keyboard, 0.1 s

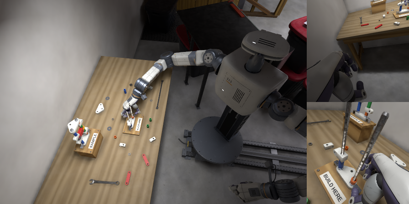R -186 1109 638, 8 93 -37, -94 -5 -34, 29, tips 16 16 107, 16 78 108, 6 43 74, -10 40 66, -21 39 59. L 357 1018 194, -11 94 33, 97 3 23, 16, tips 18 -26 107, 17 -68 108, 6 -44 74, -10 -40 66, -21 -39 59. Base. Camera 1157, -3 83 56, 100 4 0

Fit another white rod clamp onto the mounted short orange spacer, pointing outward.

R> a16 r9 w2 i1 e1 L> x1
